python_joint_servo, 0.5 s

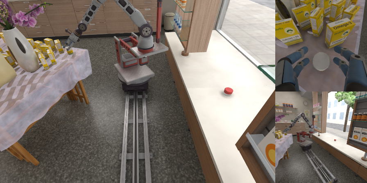R joints 108 34 103 -1 -7 91, 95 -710 441, -23 -72 -65, -95 30 0, 69, tips 18 -42 147, 18 43 146, -18 43 147, -18 -43 147. Torso joints 245. Base. Camera 1614 -688 1035, -69 30 -66, 44 90 -4
arm.servo_j([1.877, 0.594, 1.804, -0.014, -0.114, 1.581])
arm.gripper.move(0.069)
arm.move_thumb(0.018, -0.042, 0.147)
arm.move_index(0.018, 0.043, 0.146)
arm.move_middle(-0.018, 0.043, 0.147)
arm.move_ring(-0.018, -0.043, 0.147)
torso.move(0.245)
base.move(0.000, 0.000, 0.000)

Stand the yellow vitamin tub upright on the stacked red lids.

arm.servo_j([1.877, 0.603, 1.806, -0.012, -0.127, 1.578])
arm.gripper.move(0.049)
arm.move_thumb(0.018, -0.030, 0.146)
arm.move_index(0.018, 0.029, 0.145)
arm.move_middle(-0.018, 0.029, 0.146)
arm.move_ring(-0.018, -0.029, 0.146)
